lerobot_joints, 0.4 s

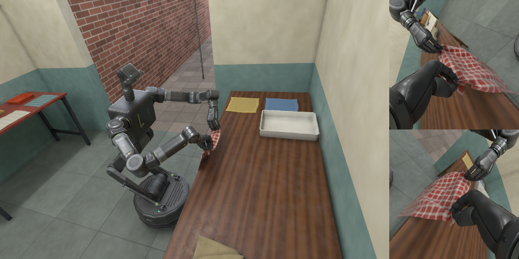R joints 81 40 -65 88 98 -71 -53, 542 -120 155, 24 1 -97, -4 100 0, 0, tips 11 50 120, 20 55 125, 3 58 127, -13 49 122, -28 51 110. L joints 71 32 -48 88 87 -82 -53, 540 103 154, 24 -2 -97, 8 100 0, 0, tips 14 -46 121, 22 -58 126, 4 -58 126, -13 -51 122, -27 -53 110. Torso joints 249. Base. Camera 891 -1000 986, -34 74 -58, 94 32 -13
{"right_j1.pos": 80.7, "right_j2.pos": 39.7, "right_j3.pos": -65.0, "right_j4.pos": 88.3, "right_j5.pos": 98.1, "right_j6.pos": -71.2, "right_j7.pos": -53.0, "right_grip.pos": 0, "right_thumb_x.pos": 11.2, "right_thumb_y.pos": 50.0, "right_thumb_z.pos": 119.6, "right_index_x.pos": 20.1, "right_index_y.pos": 55.1, "right_index_z.pos": 125.3, "right_middle_x.pos": 2.9, "right_middle_y.pos": 57.5, "right_middle_z.pos": 126.5, "right_ring_x.pos": -12.8, "right_ring_y.pos": 49.2, "right_ring_z.pos": 122.1, "right_little_x.pos": -27.6, "right_little_y.pos": 50.8, "right_little_z.pos": 109.6, "left_j1.pos": 70.7, "left_j2.pos": 32.0, "left_j3.pos": -48.1, "left_j4.pos": 87.9, "left_j5.pos": 87.2, "left_j6.pos": -82.5, "left_j7.pos": -52.6, "left_grip.pos": 0, "left_thumb_x.pos": 14.3, "left_thumb_y.pos": -45.6, "left_thumb_z.pos": 121.5, "left_index_x.pos": 21.8, "left_index_y.pos": -57.9, "left_index_z.pos": 126.0, "left_middle_x.pos": 3.8, "left_middle_y.pos": -57.7, "left_middle_z.pos": 125.9, "left_ring_x.pos": -13.0, "left_ring_y.pos": -50.8, "left_ring_z.pos": 121.7, "left_little_x.pos": -27.2, "left_little_y.pos": -52.7, "left_little_z.pos": 109.6, "t1.pos": 249.3, "forward.pos": 0.0, "left.pos": 0.0, "turn_left.pos": 0.0}

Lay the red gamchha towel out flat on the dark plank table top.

{"right_j1.pos": 79.2, "right_j2.pos": 32.7, "right_j3.pos": -65.5, "right_j4.pos": 73.1, "right_j5.pos": 97.5, "right_j6.pos": -70.3, "right_j7.pos": -63.1, "right_grip.pos": 0, "right_thumb_x.pos": 18.7, "right_thumb_y.pos": 70.8, "right_thumb_z.pos": 107.5, "right_index_x.pos": 19.9, "right_index_y.pos": 36.6, "right_index_z.pos": 117.1, "right_middle_x.pos": 5.0, "right_middle_y.pos": 45.6, "right_middle_z.pos": 120.7, "right_ring_x.pos": -12.8, "right_ring_y.pos": 49.0, "right_ring_z.pos": 122.0, "right_little_x.pos": -27.6, "right_little_y.pos": 50.7, "right_little_z.pos": 109.6, "left_j1.pos": 71.8, "left_j2.pos": 26.2, "left_j3.pos": -50.1, "left_j4.pos": 72.0, "left_j5.pos": 86.5, "left_j6.pos": -80.3, "left_j7.pos": -64.8, "left_grip.pos": 0, "left_thumb_x.pos": 16.5, "left_thumb_y.pos": -52.9, "left_thumb_z.pos": 118.8, "left_index_x.pos": 20.7, "left_index_y.pos": -48.3, "left_index_z.pos": 122.6, "left_middle_x.pos": 4.5, "left_middle_y.pos": -52.5, "left_middle_z.pos": 123.8, "left_ring_x.pos": -13.0, "left_ring_y.pos": -50.7, "left_ring_z.pos": 121.7, "left_little_x.pos": -27.1, "left_little_y.pos": -52.7, "left_little_z.pos": 109.6, "t1.pos": 249.9, "forward.pos": 0.1, "left.pos": 0.2, "turn_left.pos": 0.0}
